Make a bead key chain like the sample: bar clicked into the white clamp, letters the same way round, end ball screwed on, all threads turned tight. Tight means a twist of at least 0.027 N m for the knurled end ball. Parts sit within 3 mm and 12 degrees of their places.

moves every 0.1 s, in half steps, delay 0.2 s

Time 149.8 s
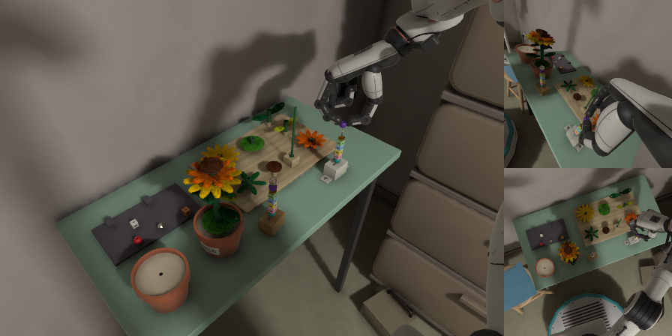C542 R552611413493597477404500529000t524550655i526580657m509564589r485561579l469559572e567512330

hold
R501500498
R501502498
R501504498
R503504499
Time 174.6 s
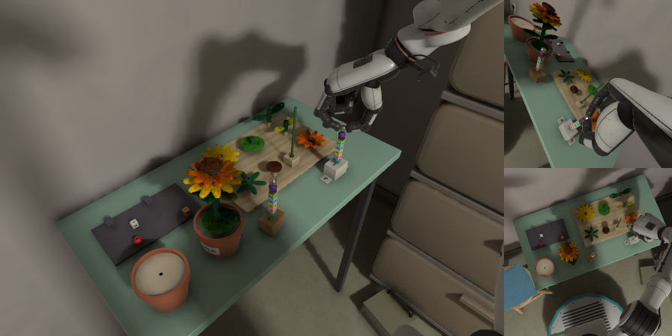C542 R553615414500600500404500529001t524550654i526581657m509564589r485561580l469560573e566502321

Rt491500500i508500500m500500503r500500503l501500502
Rt489504500i511496500m500500502r500500502l501500502
Rt490506500i509494500m500500502r500500502
Rt496506500i503494500m500500502l500499502
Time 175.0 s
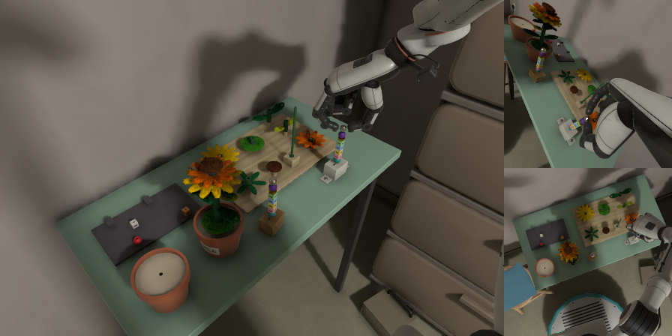C542 R553615414500600500404500529006t519546655i531585657m509563594r486560584l469559576e565502321

Rt503507499i498493498r500499501
Rt507509498i495492497m500500501r500499501
Rt507506499i495494498m500500501r500500501l501500501
hold
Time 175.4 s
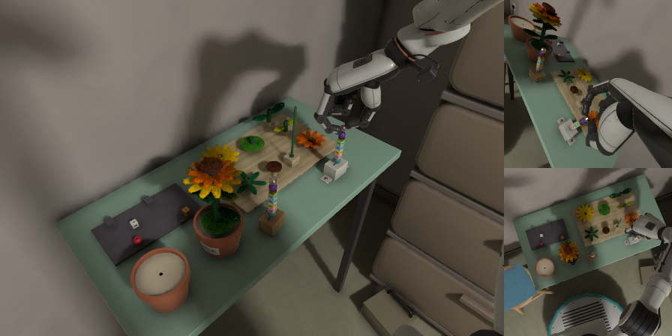C542 R553615414500600500404500529000t512554654i538577656m509563597r486560586l469558578e565502321

Rt506504498i496496497m500500501r500500501
Rt507503497
Rt508504497i496496496
Rt508504497i495496496
